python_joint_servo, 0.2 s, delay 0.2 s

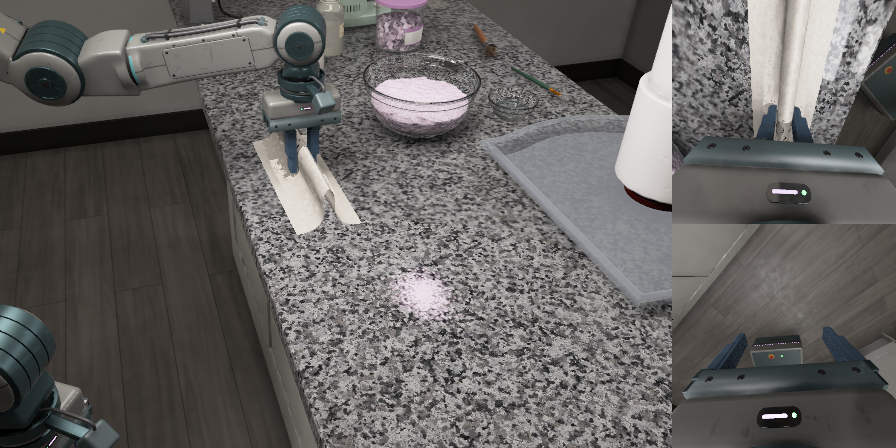R joints 42 -13 66 -11 -108 6, 700 -106 878, 0 0 -100, 0 -100 0, 110. L joints 60 21 40 11 -101 -71, 756 492 941, 0 0 -100, -81 -58 0, 21. Torso joints 779. Camera 1080 -415 1528, -23 77 -59, 96 29 2
right.servo_j([0.728, -0.234, 1.152, -0.183, -1.887, 0.100])
right.gripper.move(0.110)
left.servo_j([1.040, 0.368, 0.698, 0.190, -1.763, -1.233])
left.gripper.move(0.021)
torso.move(0.779)

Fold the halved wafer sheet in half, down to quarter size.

left.servo_j([1.061, 0.374, 0.735, 0.189, -1.822, -1.231])
left.gripper.move(0.012)
